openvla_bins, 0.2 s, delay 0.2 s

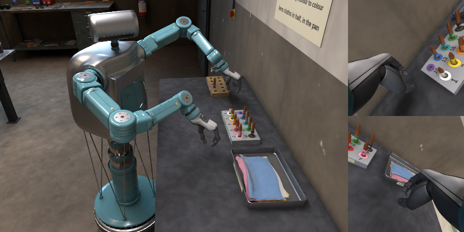R 152 110 1195, 9 86 50, 92 12 -38, 20, tips 15 29 124, 21 64 125, 4 64 125. L 344 -147 1583, 10 86 51, -97 -3 25, 16, tips 15 -26 125, 15 -69 125, 6 -44 74. Base. Camera 846, -3 -85 -52

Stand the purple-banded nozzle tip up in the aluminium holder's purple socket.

128 128 128 128 128 128 54 128 128 128 128 128 128 128 128 128 117 111 157 126 120 121 40 128 128 128 128 128 128 128 128 128 128 128 128
